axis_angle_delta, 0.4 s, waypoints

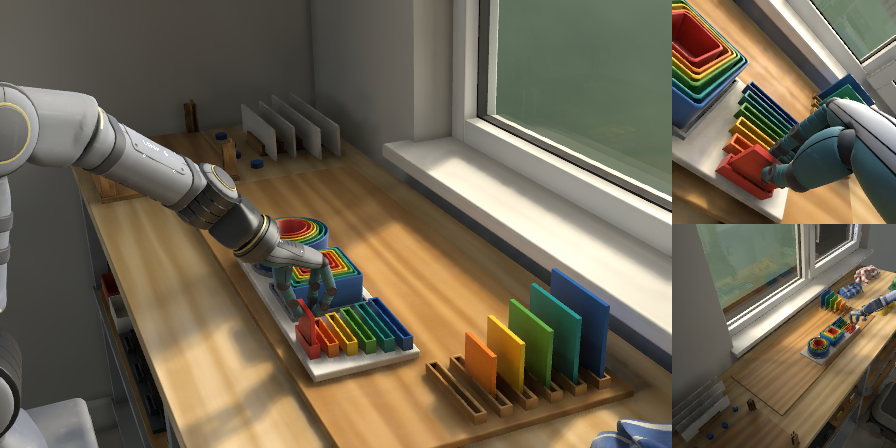R 471 147 87, 8 1 -100, 99 -15 7, 7, tips 11 27 105, 17 45 106, 4 48 105. Base. Camera 138 -840 651, 33 86 -39, 93 -37 -4

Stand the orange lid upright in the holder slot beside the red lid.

position: 4.5 -4.6 3.7; rotation: -0.08 -0.79 0.61 4.0; gripper: 1.8; thumb: 0.1 -0.2 -0.1; index: 0.0 0.9 -0.1; middle: 0.0 0.6 0.0
